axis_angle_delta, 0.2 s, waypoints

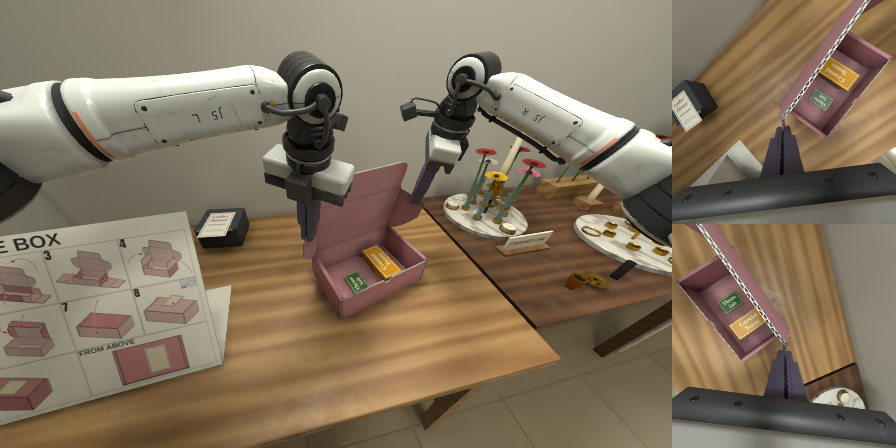R 591 -283 198, 19 6 -98, 90 -41 15, 2. L 499 -13 197, 19 6 -98, -46 -88 -15, 2. Camera 154 -13 487, 78 -12 -62, -16 -99 0

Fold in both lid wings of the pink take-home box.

right position: -1.6 1.3 -0.4; rotation: 0.21 0.07 -0.98 25.6; gripper: 0.0
left position: -0.5 -2.0 -0.3; rotation: -0.18 -0.05 0.98 26.0; gripper: 0.0
